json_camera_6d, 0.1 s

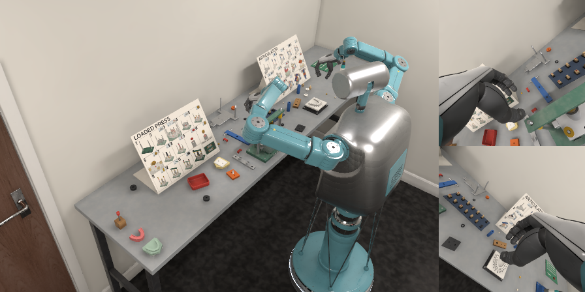R 546 -373 2134, 0 76 65, -76 -42 50, 28, tips 15 25 124, 23 69 125, 7 68 126. L 176 -162 1948, 0 75 66, 80 39 -45, 43, tips 15 -18 124, 24 -75 125, 6 -76 125. Base. Camera 1388, 0 -76 -64
{"right": {"position": [0.546, -0.373, 2.134], "rotation": [-0.654, 0.490, -0.577, -0.757, -0.421, 0.500], "gripper": 0.028, "thumb": [0.015, 0.025, 0.124], "index": [0.023, 0.069, 0.125], "middle": [0.007, 0.068, 0.126]}, "left": {"position": [0.176, -0.162, 1.948], "rotation": [0.597, -0.527, 0.605, 0.802, 0.392, -0.450], "gripper": 0.043, "thumb": [0.015, -0.018, 0.124], "index": [0.024, -0.075, 0.125], "middle": [0.006, -0.076, 0.125]}, "base": [0.000, 0.000, 0.000]}

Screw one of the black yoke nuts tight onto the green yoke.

{"right": {"position": [0.546, -0.373, 2.134], "rotation": [-0.654, 0.490, -0.576, -0.757, -0.421, 0.500], "gripper": 0.028, "thumb": [0.015, 0.026, 0.124], "index": [0.023, 0.069, 0.125], "middle": [0.007, 0.068, 0.126]}, "left": {"position": [0.127, -0.147, 1.931], "rotation": [0.569, -0.535, 0.624, 0.822, 0.371, -0.432], "gripper": 0.043, "thumb": [0.015, -0.018, 0.124], "index": [0.024, -0.075, 0.125], "middle": [0.006, -0.076, 0.125]}, "base": [0.000, 0.000, 0.000]}
